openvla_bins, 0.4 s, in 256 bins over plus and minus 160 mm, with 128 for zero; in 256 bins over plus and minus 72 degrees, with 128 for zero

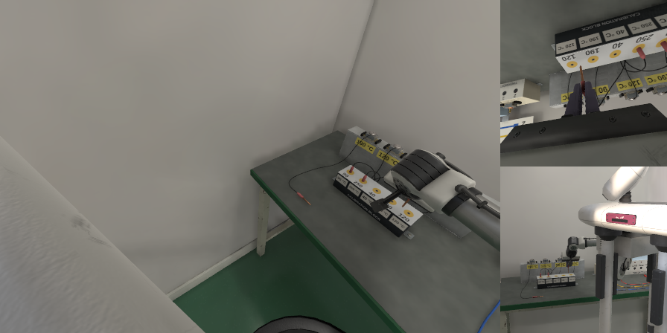R 425 77 548, 55 30 78, -54 -58 60, 8. Base. Camera 578, 0 -73 -69

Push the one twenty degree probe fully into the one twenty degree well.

128 130 129 128 128 128 0 128 128 128
